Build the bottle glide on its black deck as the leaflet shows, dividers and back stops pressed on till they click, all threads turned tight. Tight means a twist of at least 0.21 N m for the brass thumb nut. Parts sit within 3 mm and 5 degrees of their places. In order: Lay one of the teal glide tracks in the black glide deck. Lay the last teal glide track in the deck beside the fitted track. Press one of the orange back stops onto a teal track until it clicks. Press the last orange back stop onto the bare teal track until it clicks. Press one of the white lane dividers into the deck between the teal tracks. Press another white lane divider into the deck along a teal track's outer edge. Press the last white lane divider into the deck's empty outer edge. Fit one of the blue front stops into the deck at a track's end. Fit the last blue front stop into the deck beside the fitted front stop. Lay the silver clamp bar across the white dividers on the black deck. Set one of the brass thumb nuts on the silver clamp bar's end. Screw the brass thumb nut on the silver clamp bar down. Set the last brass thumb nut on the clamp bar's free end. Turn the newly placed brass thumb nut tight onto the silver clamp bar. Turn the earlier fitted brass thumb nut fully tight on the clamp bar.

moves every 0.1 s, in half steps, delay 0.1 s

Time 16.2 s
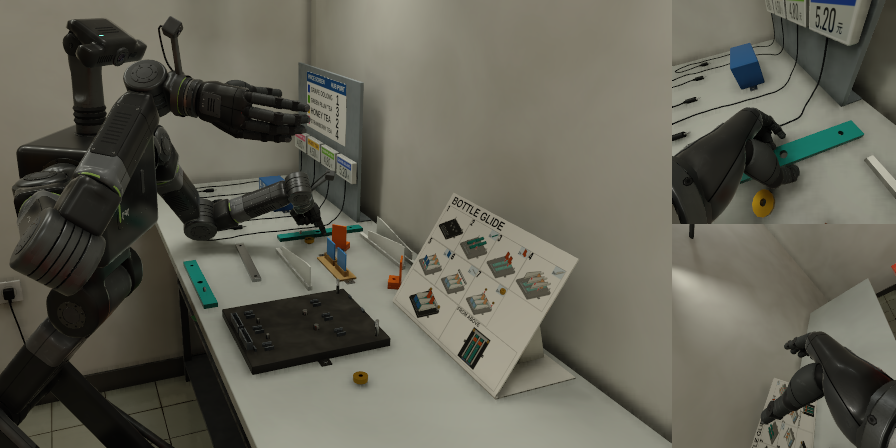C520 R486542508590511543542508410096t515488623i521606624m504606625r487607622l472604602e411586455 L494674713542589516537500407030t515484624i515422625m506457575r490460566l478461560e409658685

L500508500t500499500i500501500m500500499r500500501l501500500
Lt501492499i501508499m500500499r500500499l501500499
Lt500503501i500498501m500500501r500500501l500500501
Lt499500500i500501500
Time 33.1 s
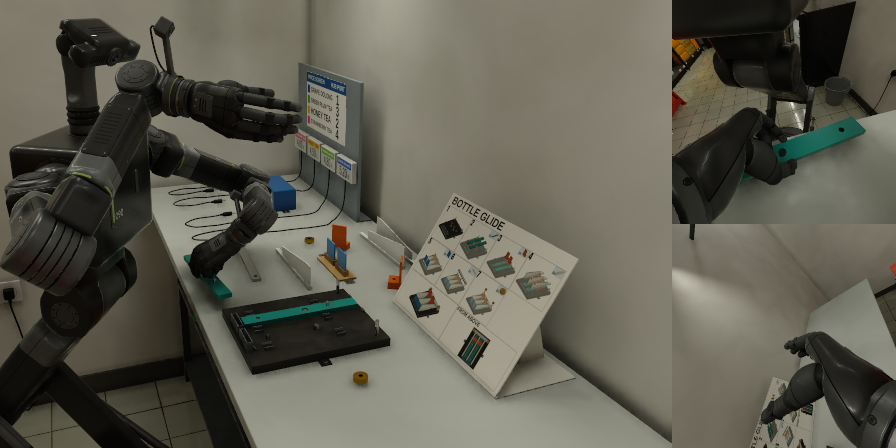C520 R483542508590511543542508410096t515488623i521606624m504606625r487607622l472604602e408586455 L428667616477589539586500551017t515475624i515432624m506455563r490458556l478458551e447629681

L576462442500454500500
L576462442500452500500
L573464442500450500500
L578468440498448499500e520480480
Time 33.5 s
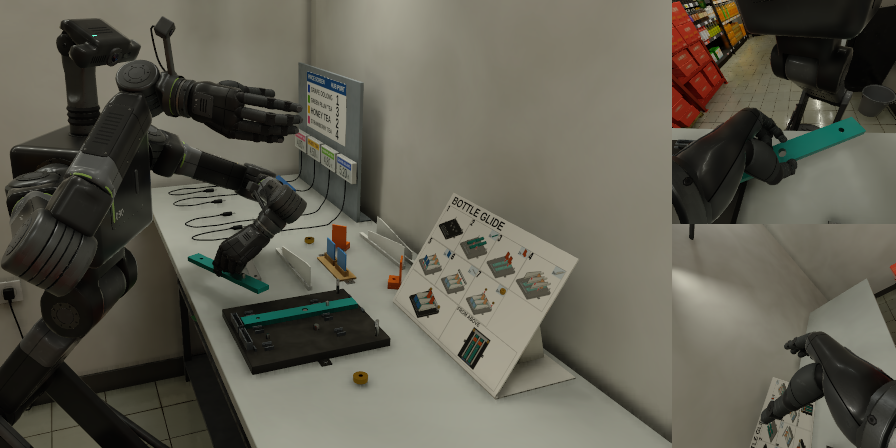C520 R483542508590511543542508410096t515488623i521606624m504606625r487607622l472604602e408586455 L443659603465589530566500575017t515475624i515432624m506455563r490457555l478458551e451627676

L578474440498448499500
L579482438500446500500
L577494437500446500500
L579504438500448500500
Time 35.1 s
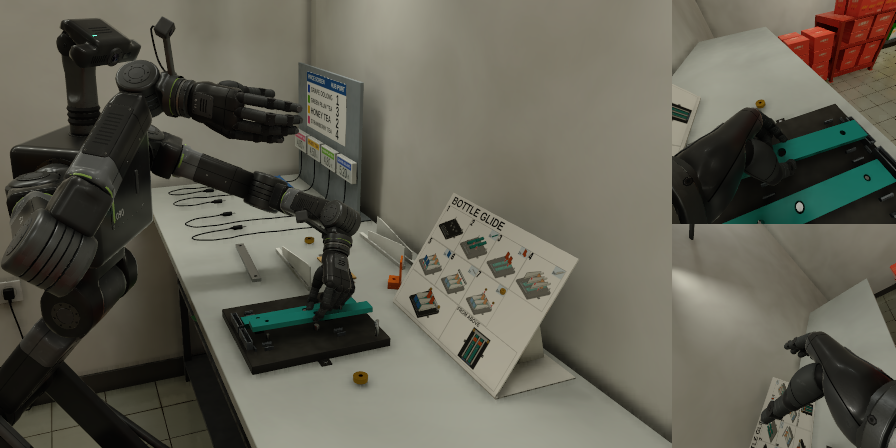C520 R483542508590511543542508410096t515488623i521606624m504606625r487607622l472604602e408586455 L495664560457588482462501592017t514475624i515432625m506455563r490457555l478458551e460626652

L497498503501500498500
Lt503482495
hold
L499498502
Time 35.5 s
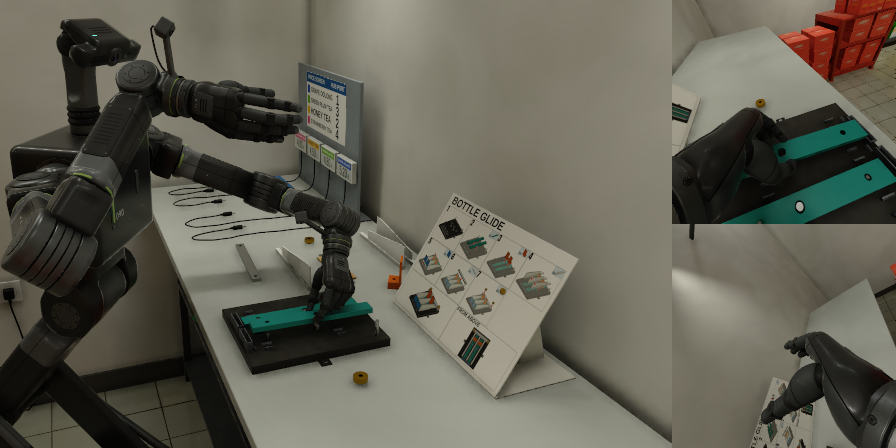C520 R483542508590511543542508410096t515488623i521606624m504606625r487607622l472604602e408586455 L495664560457589482462500592017t514475624i515432625m506455563r490457555l478458551e460626652

L499502502500498500500
L499506502502496501500
L499508502502496501500
L497506500502496501500
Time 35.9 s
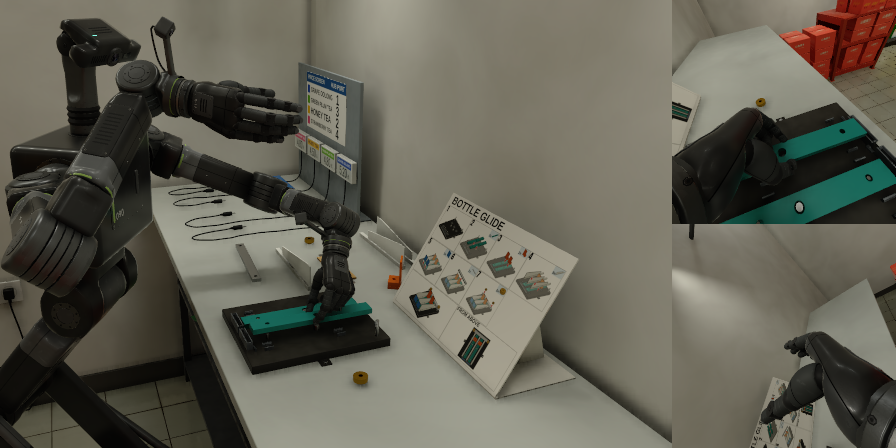C520 R483542508590511543542508410096t515488623i521606624m504606625r487607622l472604602e408586455 L495665560457589482461500592017t515475624i515432625m506455563r490457555l478458551e460626652

L497506500502496501500
L499506502503496500500
L499506502
L499506502500500500500
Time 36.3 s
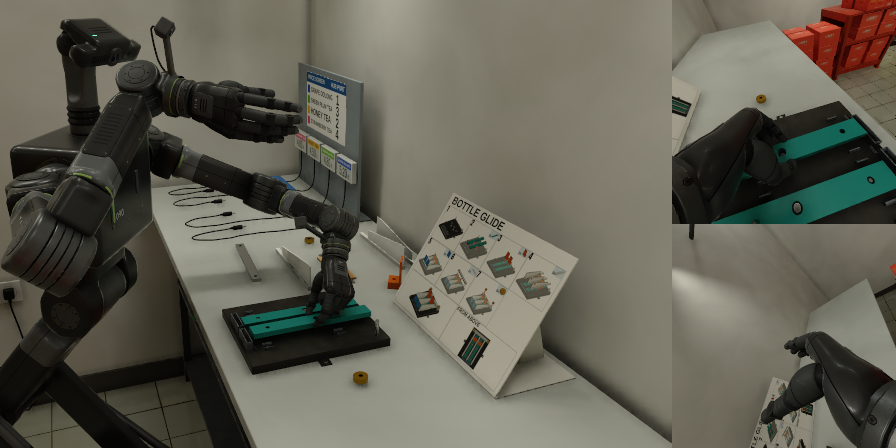C520 R483542508590511543542508410096t515488623i521606624m504606625r487607622l472604602e408586455 L495667559457589482458498591017t515475624i515432625m506455563r490457555l478458551e460627652

L499508502
L497508503
L497506503
L497506503
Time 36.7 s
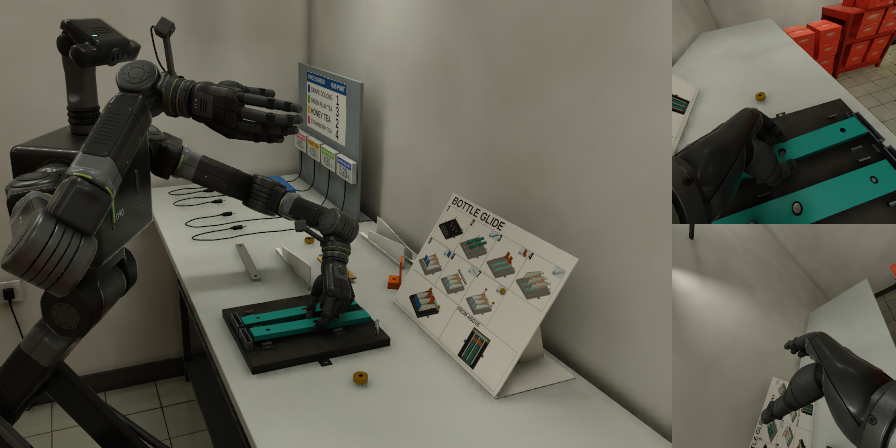C520 R483542508590511543542508410096t515488623i521606624m504606625r487607622l472604602e408586455 L495669559457588482458498591017t515475624i515432625m506455563r490457555l478458551e459628652

L499510502
L499498502
hold
hold
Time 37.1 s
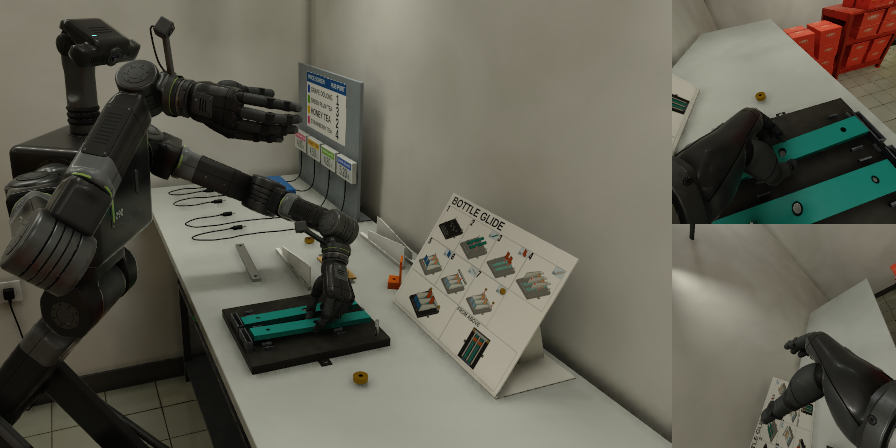C520 R483542508590511543542508410096t515488623i521606624m504606625r487607622l472604602e408586455 L495669559457588482458498591017t515475624i515432625m506455563r490457555l478458551e459628652

hold
L497498503
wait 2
L497498503500502500500
L497496503500506500500
L497496503
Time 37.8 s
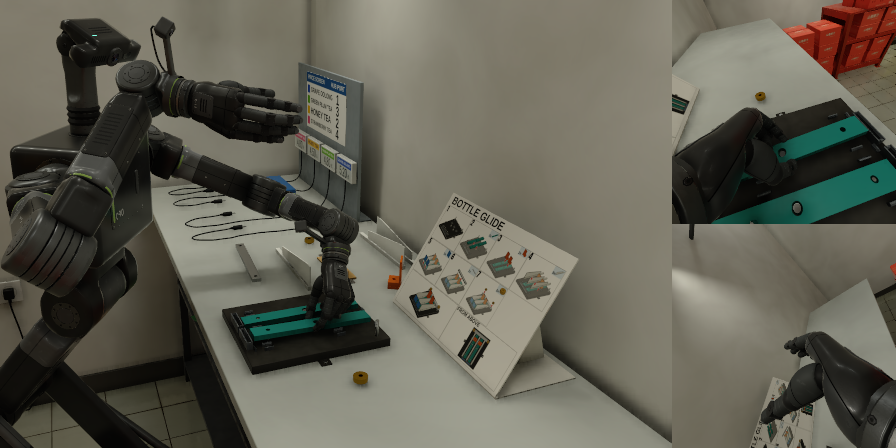C520 R483542508590511543542508410096t515488623i521606624m504606625r487607622l472604602e408586455 L495669559457588482459498591017t515475624i515432625m506455563r490457555l478458551e459628652

hold
L497500503
L497504503
L497508503
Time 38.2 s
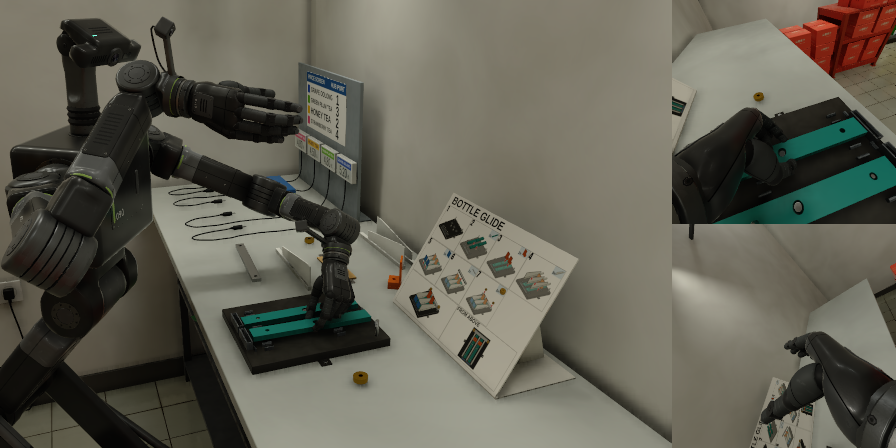C520 R483543508590511543542508410096t515488623i521606624m504606625r487607622l472604602e408586455 L495669560456588483461498592017t515475624i515432625m506455563r490457555l478458551e459628651

L497510503
hold
L497502503
hold
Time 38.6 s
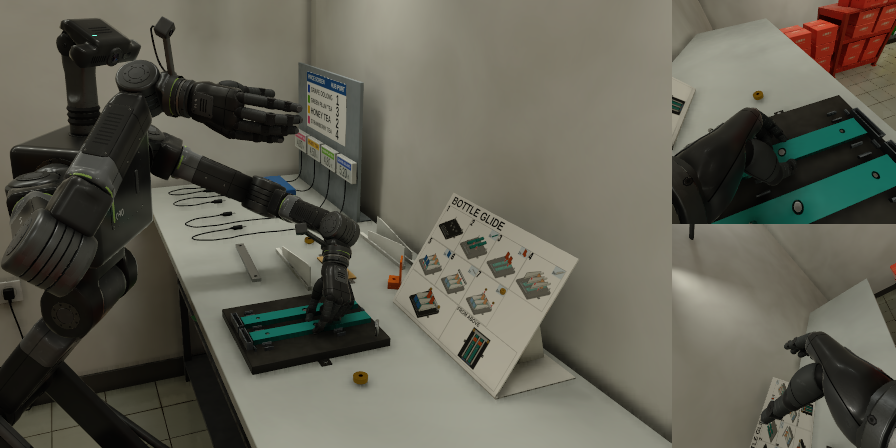C520 R483542508590511543542508410096t515488623i521606624m504606625r487607622l472604602e408586455 L495671560457589483460498592017t515475624i515432625m506455563r490457555l478458551e459629651

hold
L499498502500500500500
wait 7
Lt502485497i502515496
Lt501494499i501506499
L497502503t500501500i500499500
hold
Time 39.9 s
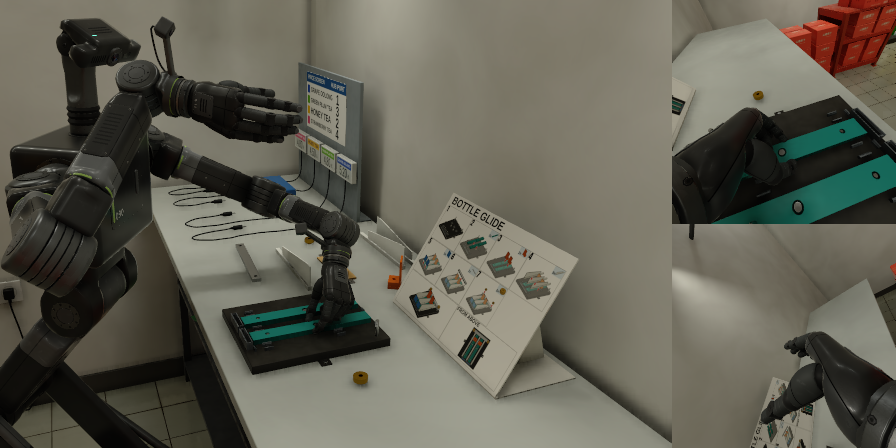C520 R483542508590511543542508410096t515488623i521606624m504606625r487607622l472604602e408586455 L495671559457589483460498592018t515476624i515432625m506455563r490457555l478458551e459629651

L497502503t500501500i500498500
Lt500502500i500498500
Lt500505500i500495500m500500501
Lt500509500i500490500m500501505r500501502l500501501
Lt499510500i499488500m500502507r500502506l501502505
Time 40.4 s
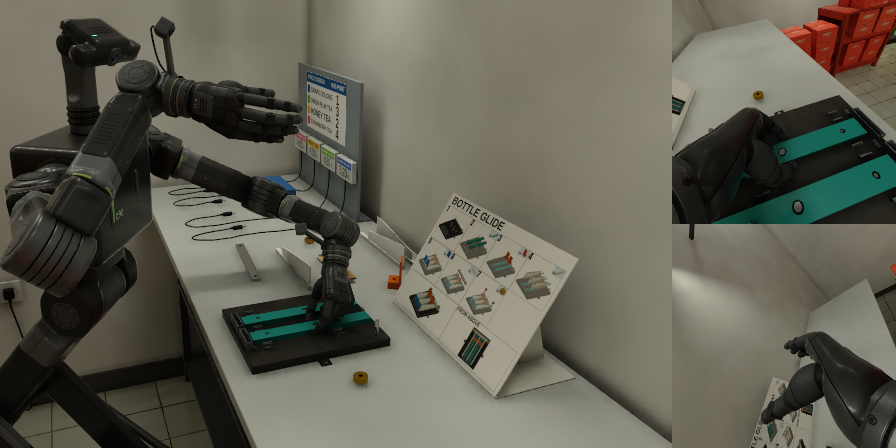C520 R483542508590511543542508410096t515488623i521606624m504606625r487607622l472604602e408586455 L495671560457589483460498592025t516481624i516427624m506455565r490457556l478458551e459629651

Lt499509500i499489501m500501508r500504506l500502504
Li499491501m500500506r500502506l501502506
Lt500501501i499493501r500500504
Lt501497500m500500502r500499504l501500504
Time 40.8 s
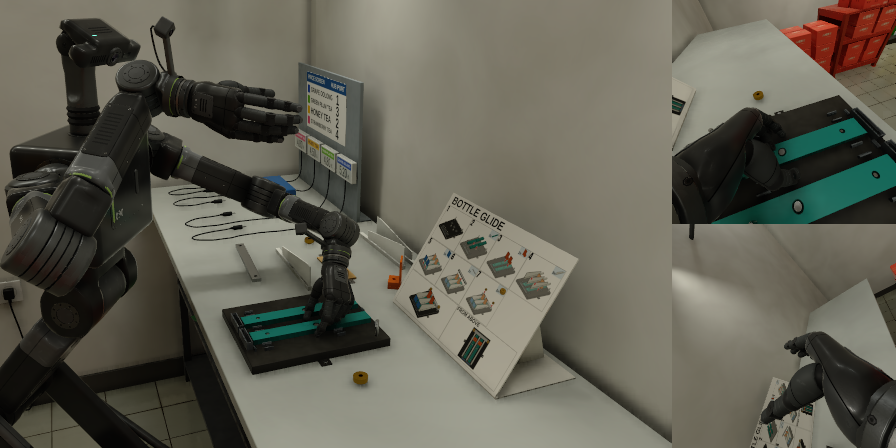C520 R483542508590511543542508410096t515488623i521606624m504606625r487607622l472604602e408586455 L495671560457589483460499592037t515489624i516419625m506456573r490460563l478461556e459629651

Li499496500r500500502l500500502
Lt500497500i498497500r500500502
L499500502i499498500
L499496502i499499500
L500486506
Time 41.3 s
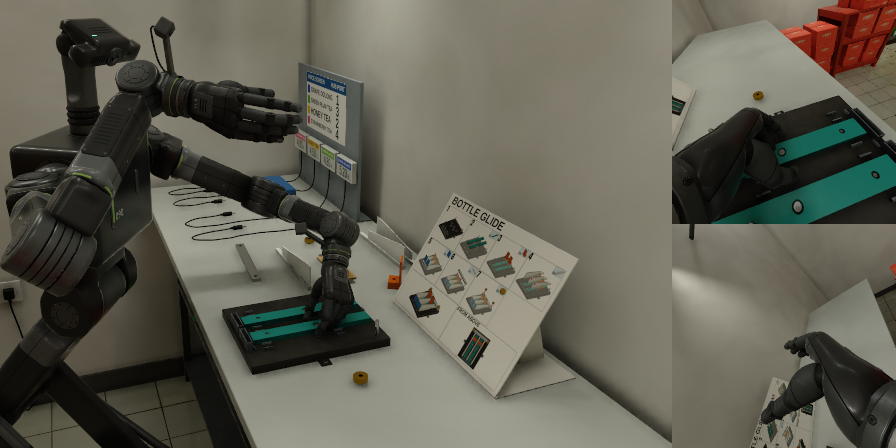C520 R483542508590511543542508410096t515488623i521606624m504606625r487607622l472604602e408586455 L495671560457589483461499592034t515486624i515417626m506457574r490460566l478461559e459629651

L503472508t500504500i499496500
L510460516502496494500t500510500i500493500
L516458527506490487500i501494500
L523460538508486481500i501497500
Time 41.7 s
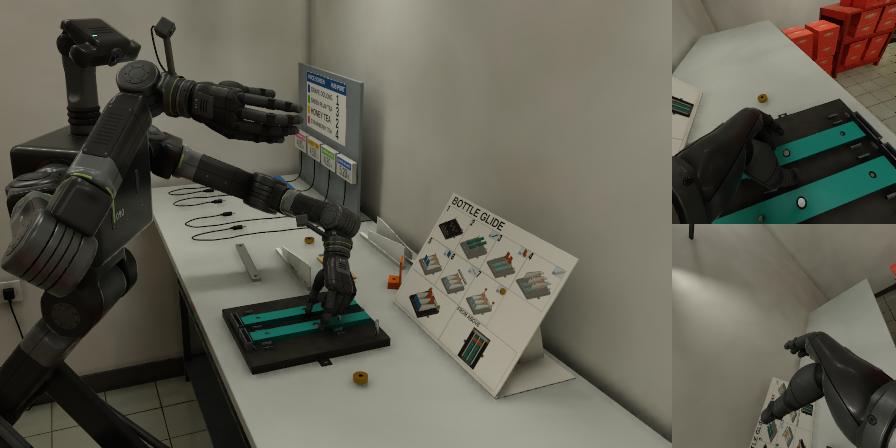C520 R483543508590511543542508410096t515488623i521606624m504606625r487607622l472604602e408586455 L497665562459590483459498591042t515491624i514412626m506457574r490460566l478461559e460627653

L526462541510482477500
L527462542510482477500
L526466541511482478500
L526470538511484481500
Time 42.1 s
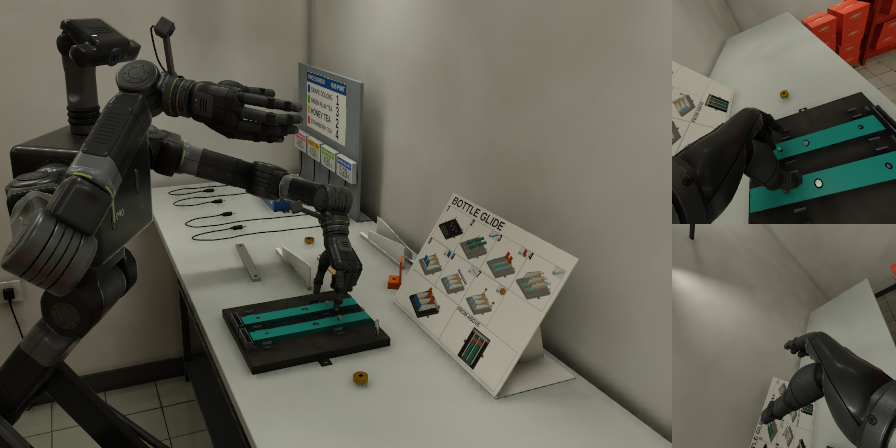C520 R483542508590511543542508410096t515488623i521606624m504606625r487607622l472604602e408586455 L504657571478597487446499584047t515495624i515411626m506457574r490460566l478461559e460619663

L522474532510486482500
L518476528507488485500
L515480523506492490500
L508488515504496495500
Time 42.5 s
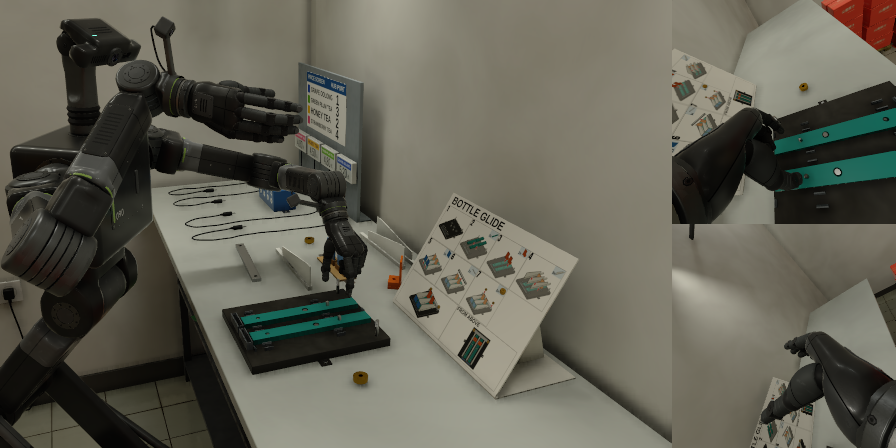C520 R483542508590511543542508410096t515488623i521606624m504606625r487607622l472604602e408586455 L508653576489599490439501580047t515495624i515411626m506457574r490460566l478461559e460616667

L502494507
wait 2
L499498502
hold
Lt500502500i501498500m500500503
Lt500506500i503493500m499497518
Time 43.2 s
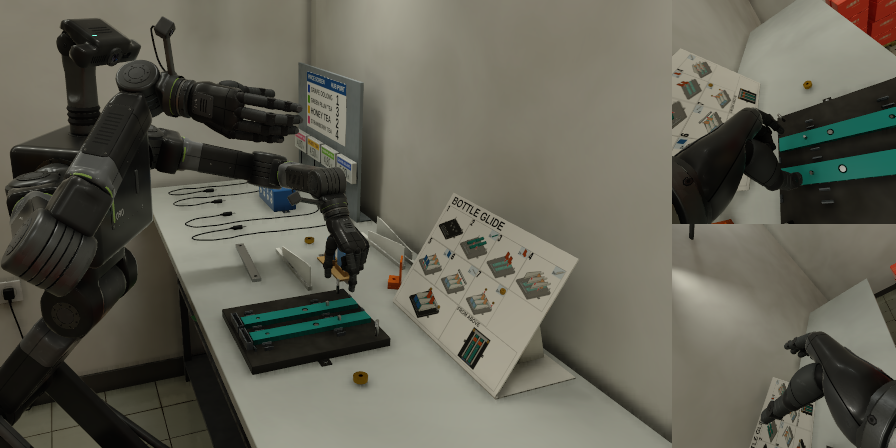C520 R483542508590511543542508410096t515488623i521606624m504606625r487607622l472604602e408586455 L509652577490599492439500579047t515495624i515411626m506457574r490460566l478461559e460615668

Lt500512500i506488500m499483539
Lt500514499i506487499m500452546
Lt500511499i506491499m501441532
Lm501460512
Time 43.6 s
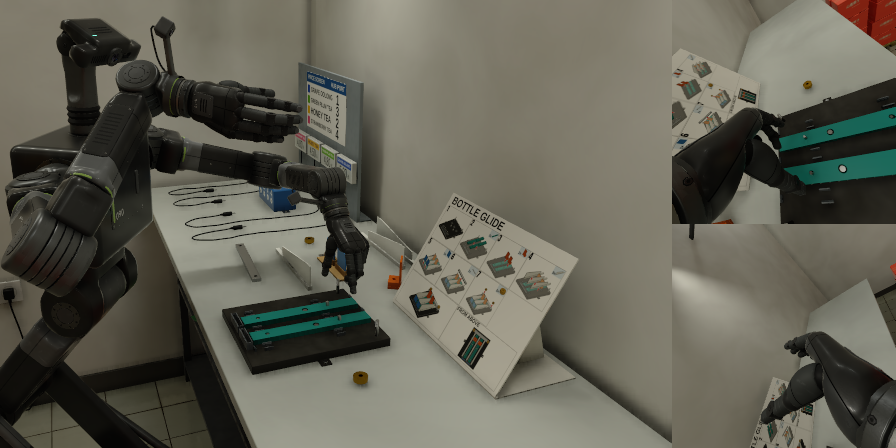C520 R483542508590511543542508410096t515488623i521606624m504606625r487607622l472604602e408586455 L509652577490599492439500579090t515510624i522396625m506416625r490460566l478461559e460615668

Lm501478500
hold
Lt500499501i500502501m500502500
L505496512502496494500t500493501i500507500m500511500
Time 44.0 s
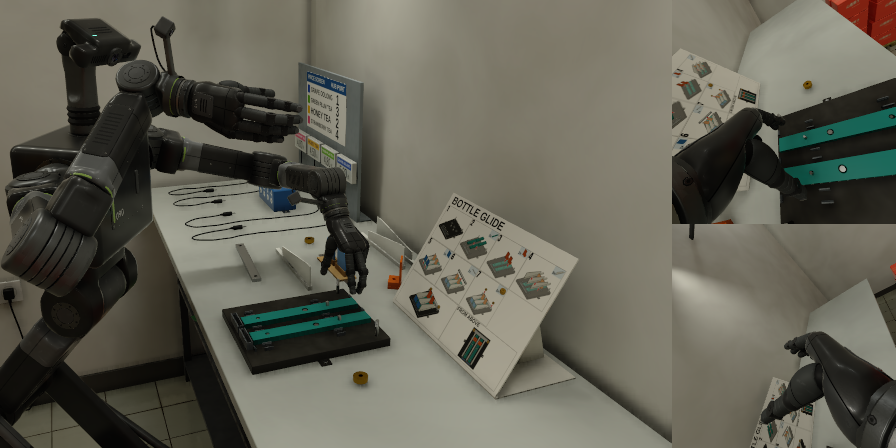C520 R483542508590511543542508410096t515488623i521606624m504606625r487607622l472604602e408586455 L509652577490599492439500579096t515512623i524396625m506395625r490460566l478461559e460615668

L518492526506492490500t500488501i500512500m500512500e498484514
L527490539511486483500t500486501i500511500m500512500
L532488546514482480500i500511500m500512500
L535488548518480479500t500495499i500512500m500512500
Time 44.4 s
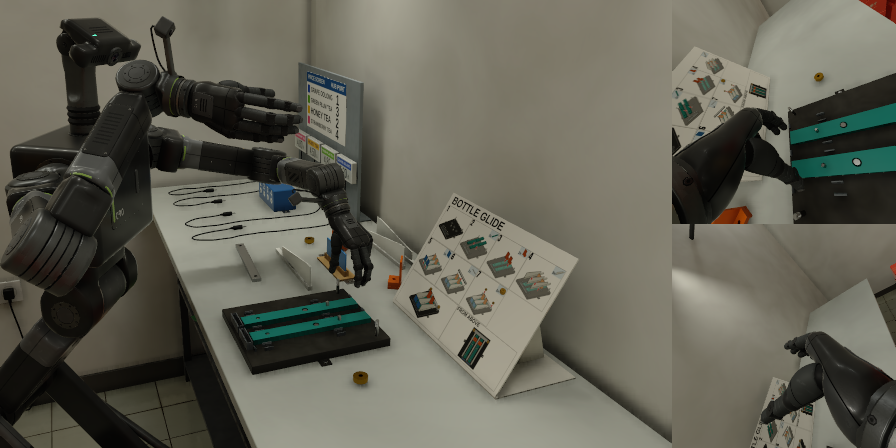C520 R483542508590511543542508410096t515488623i521606624m504606625r487607622l472604602e408586455 L515651584500600498432502573071t515497626i524410626m506412625r490460566l478461559e459612671

L540486552521476476500t500497498i500511500m500512500
L543488555525474474500t500492500i500512500m500512500
L541490554526474475500t500489500i500512500m500512500
L539490549528476477500t500488500i500512500m500512500
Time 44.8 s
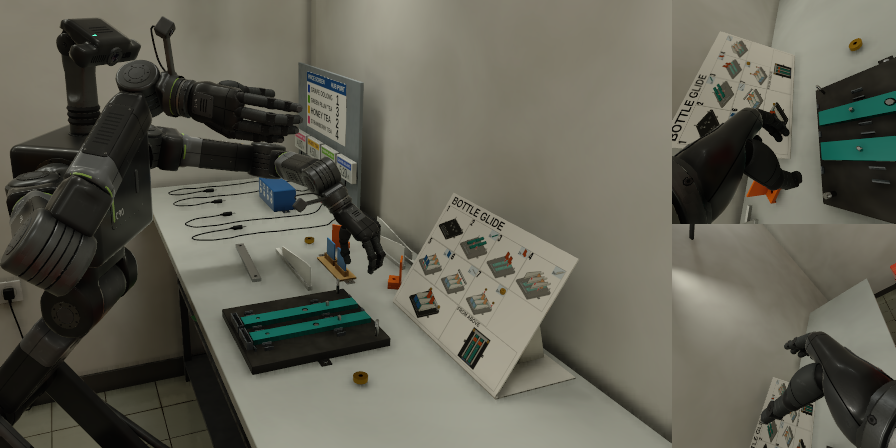C520 R483542508590511543542508410096t515488623i521606624m504606625r487607622l472604602e408586455 L523649594515598514422503562053t515492625i524423626m506425625r490460566l478461559e459610672

L538492548528476477500t500490500m500505500
L539496549529476478500t500489500i500506500m500505500
L539498549530476481500t500489500i500504500
L542498549528474482500t500498499e512488474
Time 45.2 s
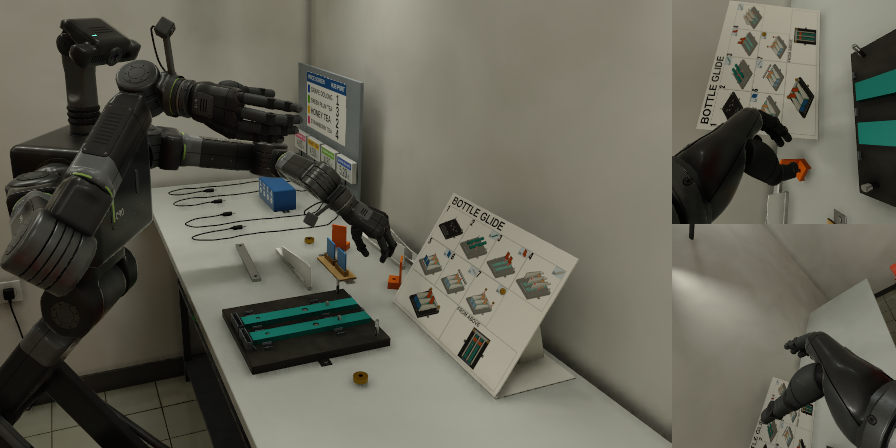C520 R483542508590511543542508410096t515488623i521606624m504606625r487607622l472604602e408586455 L532648605525590537413505548030t515479625i524434626m506434625r490460566l478461559e461608670

L541500548530476483500t501484496i499509498m500509497r500500498l501499499
L541502551529478485500t500497500i500501500m500501500r500501500l501500500
L541504551527478487500t501490498i499504498m500504498r500500499
L539510547525480490500t499503502i501496501m500496502r500500501l500500501
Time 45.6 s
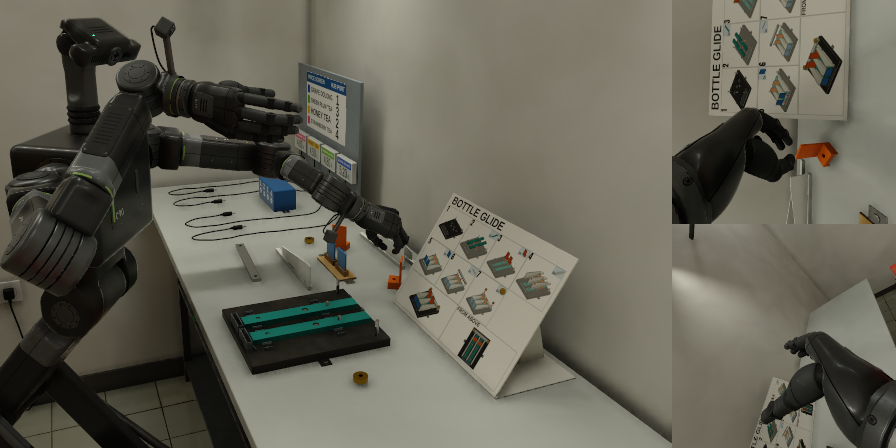C520 R483542508590511543542508410096t515488623i521606624m504606625r487607622l472604602e408586455 L541648617526577558406506534014t515468623i523439625m506439624r490460566l479461559e463606664

L534514540522484493500m500497501
L522522529515490495500i501496501
L513526519
L505520512
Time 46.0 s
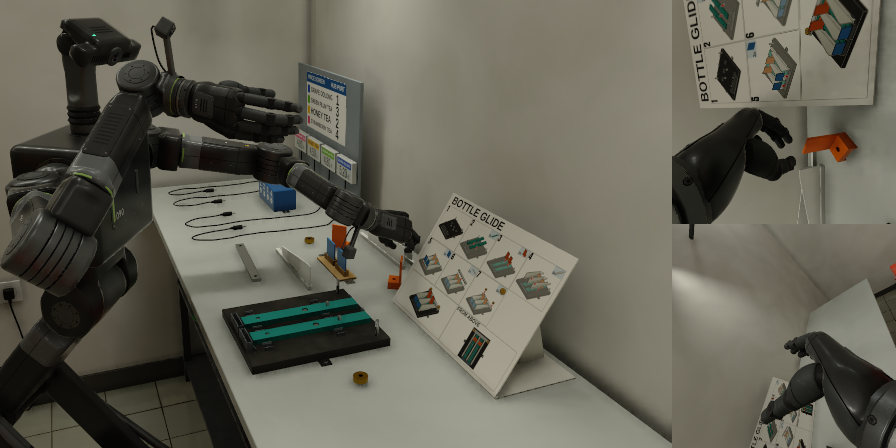C520 R483543508590511543542508410096t515488623i521606624m504606625r487607622l472604602e408586455 L547652624523567571403507525020t515471625i524436625m506436625r490460566l479461560e464608658

L500508506500500500500
hold
hold
hold
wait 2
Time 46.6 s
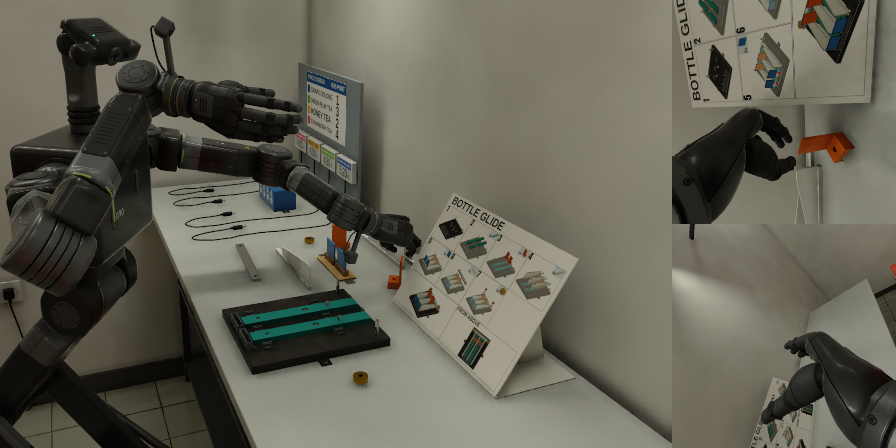C520 R483542508590511543542508410096t515488623i521606624m504606625r487607622l472604602e408586455 L548654625523567571403507525020t515471625i524436625m506436625r490460566l479461560e464609658

L497496503
hold
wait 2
L499516502
L502534501
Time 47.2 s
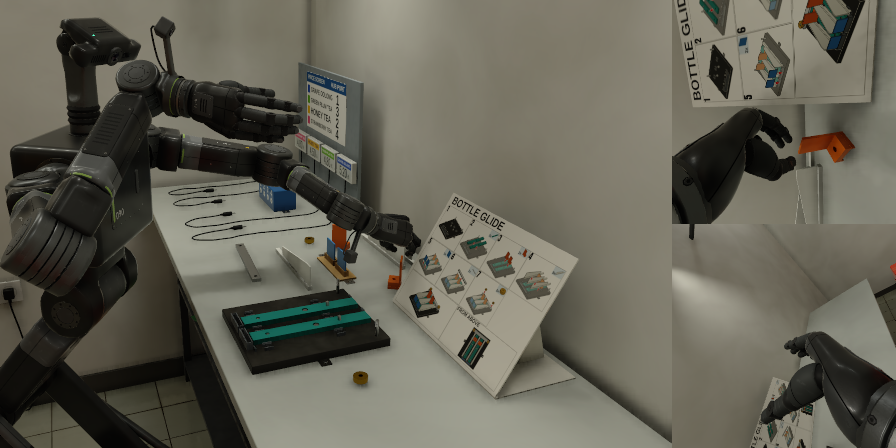C520 R483542508590511543542508410096t515488623i521606624m504606625r487607622l472604602e408586455 L548653625523567571403507525020t515471625i524436625m506436625r490460566l479461560e464609658

L502542501501502498500e499514492
L502532501
L499526502
L496520502t500495500i500502500m500503500
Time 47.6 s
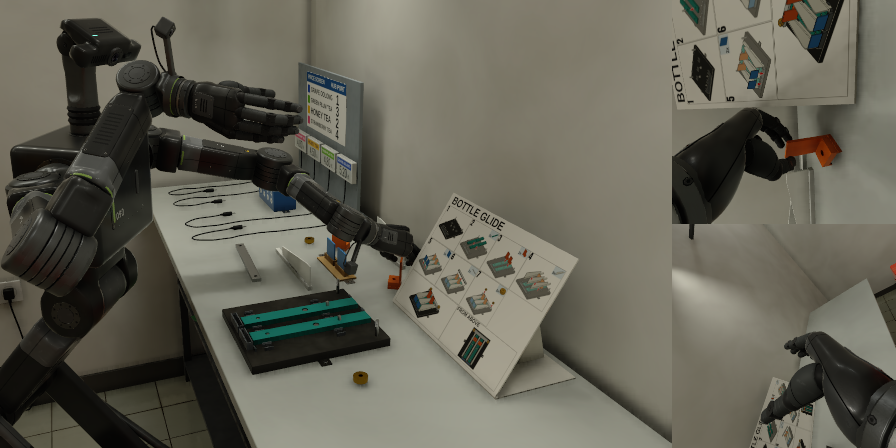C520 R483543508590511543542508410096t515488623i521606624m504606625r487607622l472604602e408586455 L548661625524566571404507525020t515471625i524436625m506436625r490460566l479461560e464612656

L497510503t500493500i500505500m500505500
L499502502m500505500
L499500502t500494500i500505500m500505500
Lt500495500i500505500m500505500
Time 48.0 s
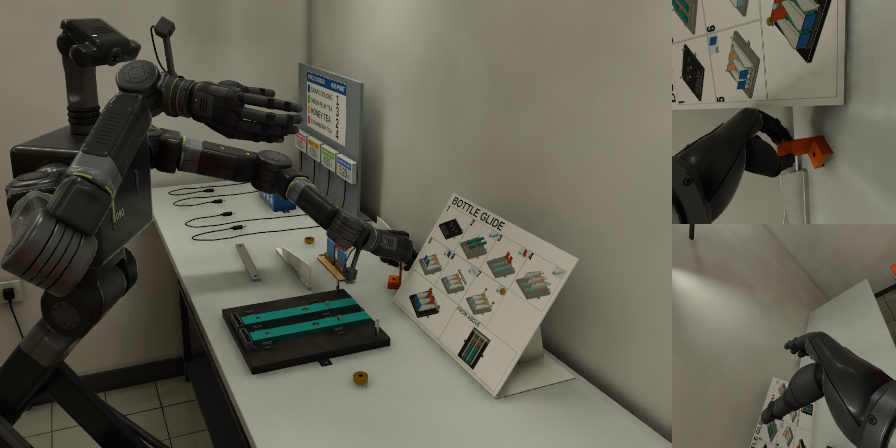C520 R483542508590511543542508410096t515488623i521606624m504606625r487607622l472604602e408586455 L548664625524566571404507526010t515465625i524440625m506440625r490460566l479461560e464613656

Lt500495500i500505500m500505500
Lt500494500i500505500m500505500
Lt500497499i499501500m500501499
Lt502480492i498508496m499508495r500500498l500500499
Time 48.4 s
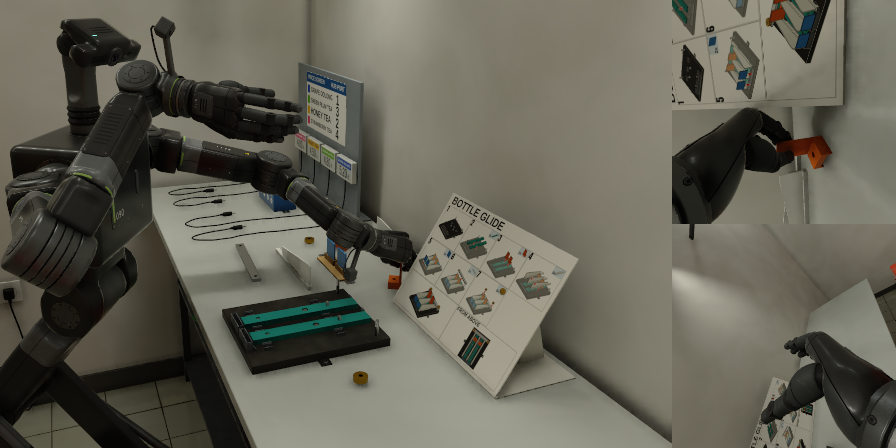C520 R483542508590511543542508410096t515488623i521606624m504606625r487607622l472604602e408586455 L548664625524566571404507526002t515462625i524444626m506444626r490460566l479461560e464613656

Lt505465481i496516492m499516490r500500497l500500497
L497496503t507456472i495522489m498522487l501500497
L499490502t507458473r500500497
L499482502r500500497l501499498
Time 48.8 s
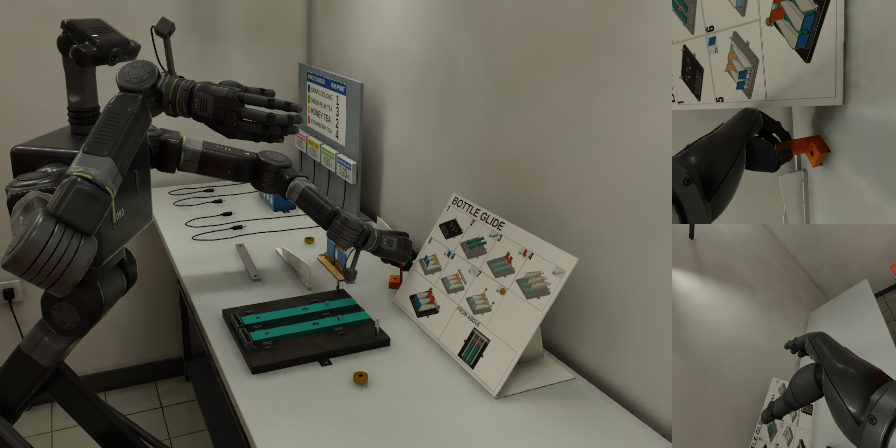C520 R483542508590511543542508410096t515488623i521606624m504606625r487607622l472604602e408586455 L548664625524566571404507526000t514459624i524445625m501446625r490460564l479461557e464613656

Lt507459474i495522489l500500498
Lr500500497l500500498
Lm498521487l500500498
Lt506460474r500500497l500499498
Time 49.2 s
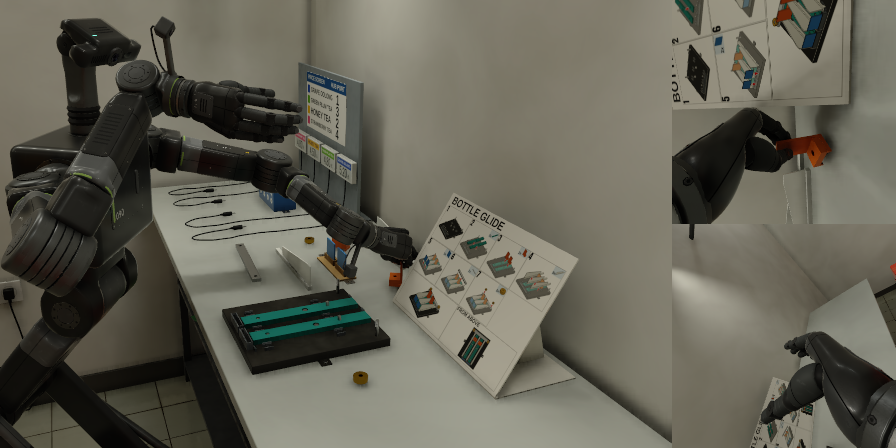C520 R483542508590511543542508410096t515488623i521606624m504606625r487607622l472604602e408586455 L548662625524566571404507526000t515458624i524444625m506445625r490460561l479460555e464612657

hold
L499488502500502500500r500499498l500499498
L497472503500504500500
L496456502499512502500
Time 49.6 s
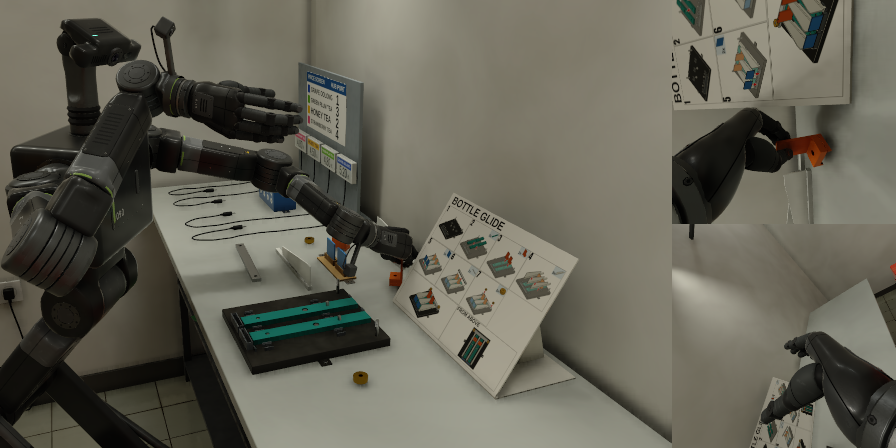C520 R483543508590511543542508410096t515488623i521606624m504606625r487607622l472604602e408586455 L548661625525566571404507526000t515458624i523444625m506445625r490459558l478459552e464612657

L493450499499524502500t505460475r499499499l500499499
L490446497500536500500
L484442491500542500500
L477446483500546500500r500498499e481466563
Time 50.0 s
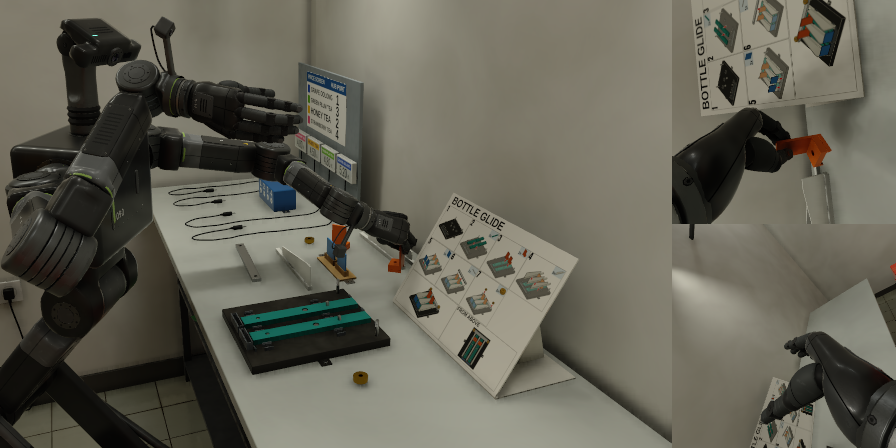C520 R483542508590511543542508410096t515488623i521606624m504606625r487607622l472604602e408586455 L547651624538566565411507545000t515458624i523444625m506445625r490459557l478458551e462608665

L471452475500548500500e479466558
L466464469499548502500
L464472462499550502500
L464480462500550500500
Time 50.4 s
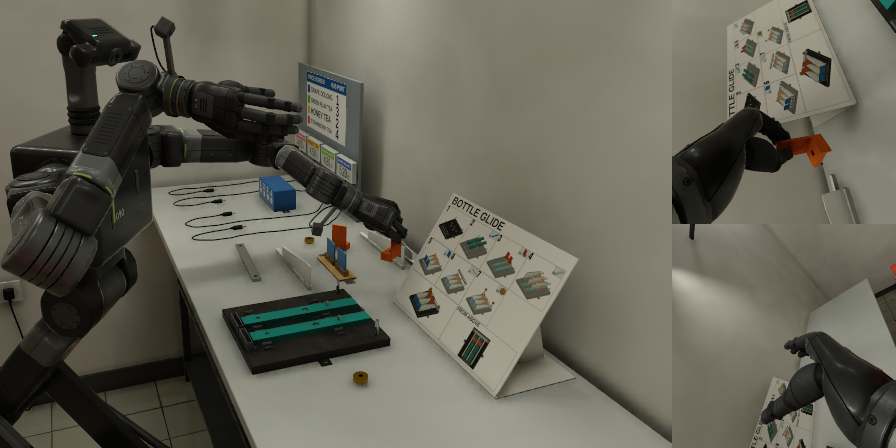C520 R483542508590511543542508410096t515488623i521606624m504606625r487607622l472604602e408586455 L542642617557566548431507572000t515458624i523444625m506445625r490457556l478458551e458601677

L464484462500548500500
L464486462500550500500
L466488463500550500500
L467490464502550501500
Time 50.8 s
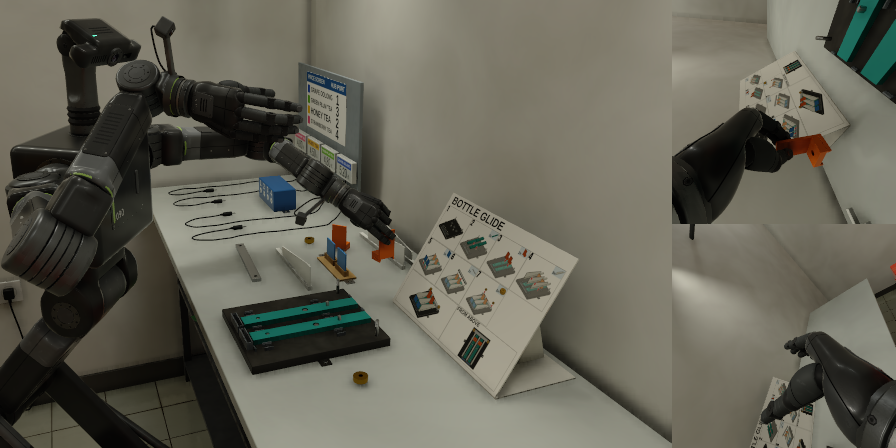C520 R483542508590511543542508410096t515488623i521606624m504606625r487607622l472604602e408586455 L536639608571566526461506592000t515458624i523444625m506445625r490457556l478458551e454599685

L466490463502550501500e494462510
L467490464502548501500
L469494466499546502500
L472496468499544502500
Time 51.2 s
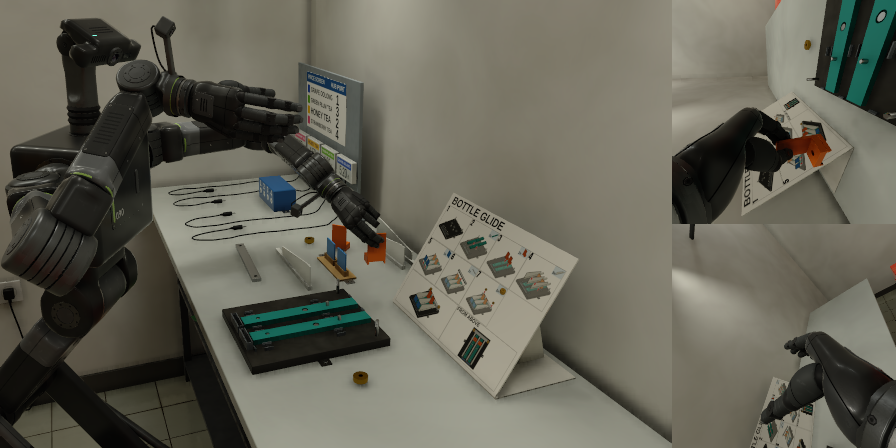C520 R483542508590511543542508410096t515488623i521606624m504606625r487607622l472604602e408586455 L529637599575566501495505600000t515458624i523444625m506445625r490457556l478458551e452592688

L477496472500540500500e504474493
L478496473501538498500e503518497
L473502469502540501500e504562498
L469502466500546500500
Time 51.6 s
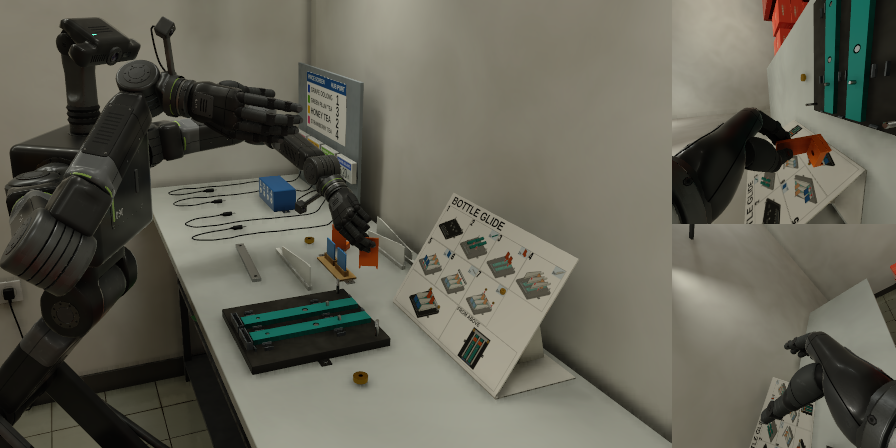C520 R483542508590511543542508410096t515488623i521606624m504606625r487607622l472604602e407585455 L524637591571567477526504596000t515458624i523444625m506445625r490457556l478458551e453591687

L467508461500550500500t504460476
L468502460498552499500
L468506457500552500500
L468508457501550498500
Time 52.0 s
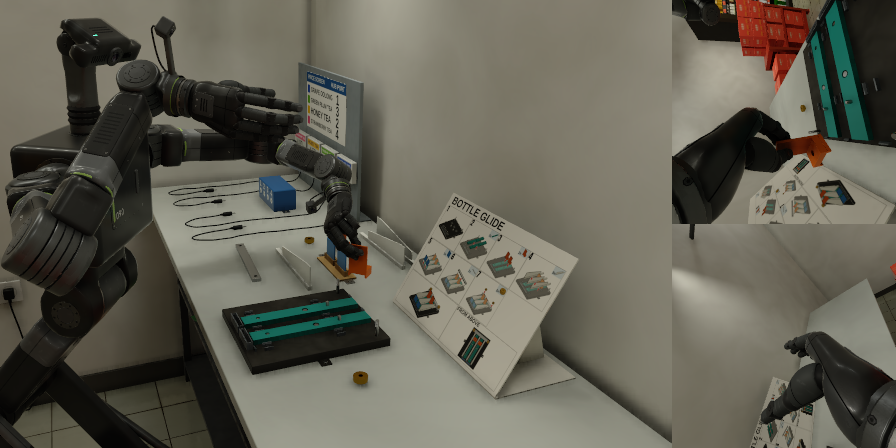C520 R483542508590511543542508410096t515488623i521606624m504606625r487607622l472604602e408586455 L518639583560567456555505583000t515458624i523444625m506445625r490457556l478458551e455601683

L468510457501550498500e524524447
L468512457500550500500e525516443
L470514456500550500500e526512436
L471518457501546498500
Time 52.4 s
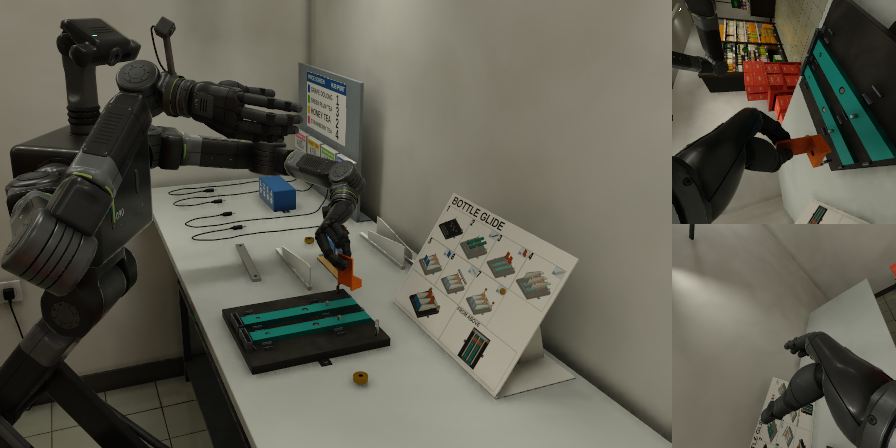C520 R483543508590511543542508410096t515488623i521606624m504606625r487607622l472604602e408586455 L511641573541567438581505558000t515458624i523444625m506445625r490457556l478458551e460607673

L474522462501542498500
L478530471500536500500
L486532480500526500500
L492532491501514498500
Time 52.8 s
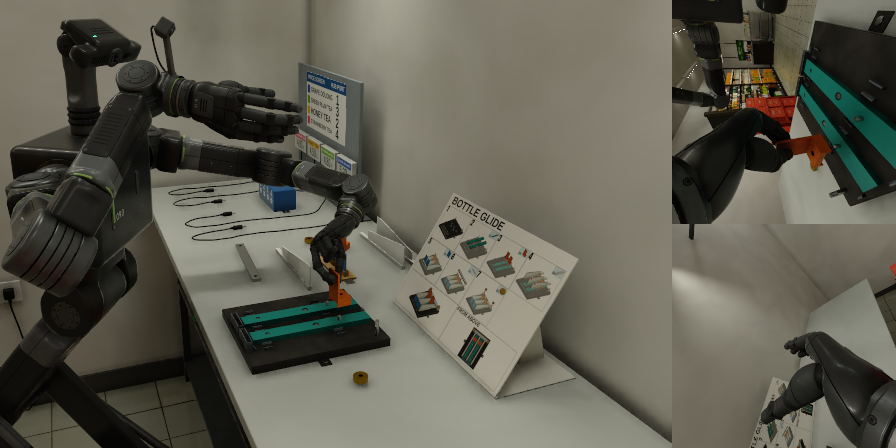C520 R483543508590511543542508410096t515488623i521606624m504606625r487607622l472604602e408586455 L506648565521567428595504531000t515458624i523444625m506445625r490457556l478458551e464611657

L496524499
hold
L499500502
L499498502
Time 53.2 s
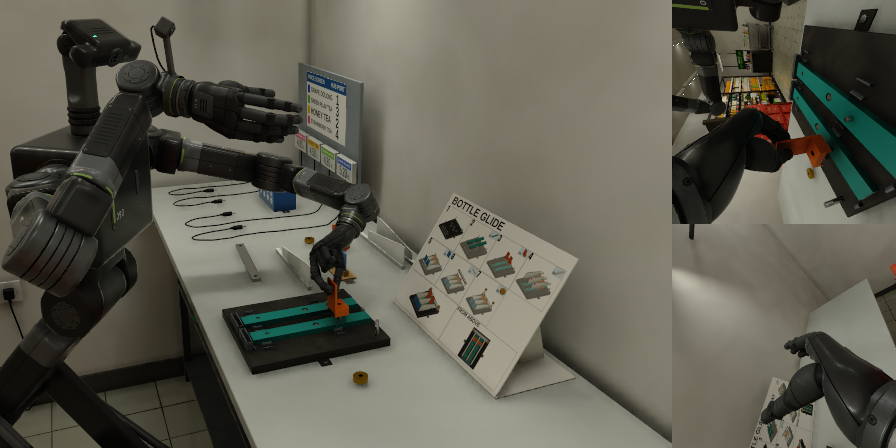C520 R483542508590511543542508410096t515488623i521606624m504606625r487607622l472604602e408586455 L505651565520567428596503529000t515458624i523444625m506445625r490457556l478458551e464613655

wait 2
L500502503499500502500
L500506503
L499508502499502502500
L500506500
